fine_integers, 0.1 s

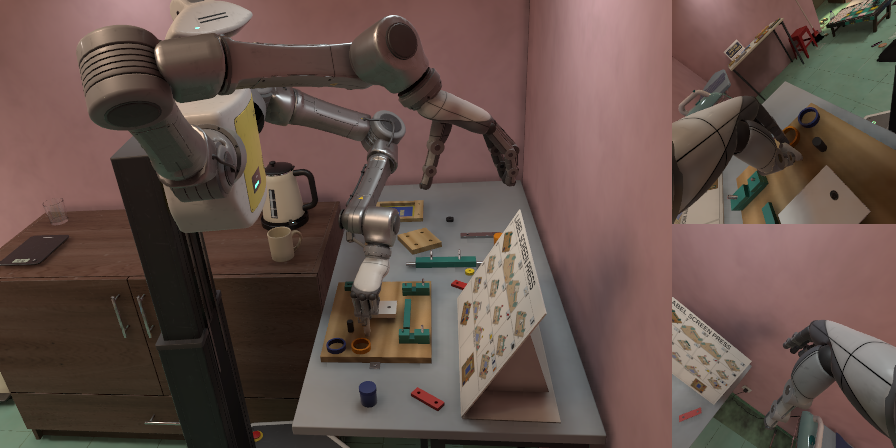R 535 -411 555, 0 0 -100, 100 0 0, 104, tips 9 -10 133, 25 112 135, 7 113 135, -11 113 131. L 348 -94 70, -1 -3 -100, 37 93 -3, 3, tips 16 -37 134, 17 -64 135, 7 -49 68, -11 -46 60. Base. Camera 399 -1259 922, -7 89 -45, 99 3 -11
53540,-41136,55480,-22194,-22193,-1,10370,876,-995,13308,2490,11224,13492,654,11268,13535,-1139,11307,13135,34765,-9430,7024,-5826,-30791,444,265,1641,-3747,13393,1694,-6406,13499,749,-4858,6750,-1083,-4641,5985,0,0,0

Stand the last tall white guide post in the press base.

53542,-41143,55479,-22190,-22190,-3,10370,877,-993,13308,2491,11221,13493,655,11266,13535,-1140,11305,13136,34778,-9469,6500,-5819,-30791,440,16,1719,-5041,12948,1891,-5206,13094,743,-4806,6787,-1081,-4628,6015,-1,-2,-2
